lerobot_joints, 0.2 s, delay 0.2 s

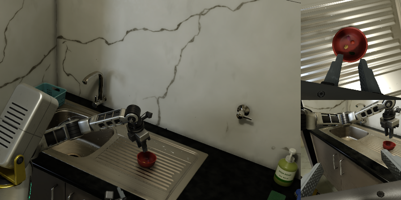R joints 42 29 -8 121 -68 83 -40, 348 -67 1080, -8 97 -22, 96 14 26, 110. L joints 75 46 -47 78 -124 104 43, 571 371 959, 31 15 -94, 42 -91 0, 30. Torso joints 314. Camera 223 -1062 2021, 21 85 -48, 98 -19 10
{"right_j1.pos": 41.7, "right_j2.pos": 29.3, "right_j3.pos": -8.3, "right_j4.pos": 120.8, "right_j5.pos": -68.4, "right_j6.pos": 82.7, "right_j7.pos": -39.6, "right_grip.pos": 100, "left_j1.pos": 75.0, "left_j2.pos": 46.0, "left_j3.pos": -47.3, "left_j4.pos": 78.2, "left_j5.pos": -123.9, "left_j6.pos": 104.2, "left_j7.pos": 42.9, "left_grip.pos": 27, "t1.pos": 314.4}

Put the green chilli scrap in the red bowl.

{"right_j1.pos": 41.5, "right_j2.pos": 29.4, "right_j3.pos": -8.3, "right_j4.pos": 120.9, "right_j5.pos": -68.4, "right_j6.pos": 82.7, "right_j7.pos": -39.8, "right_grip.pos": 100, "left_j1.pos": 79.4, "left_j2.pos": 51.1, "left_j3.pos": -51.7, "left_j4.pos": 86.5, "left_j5.pos": -116.6, "left_j6.pos": 107.2, "left_j7.pos": 48.8, "left_grip.pos": 27, "t1.pos": 315.6}
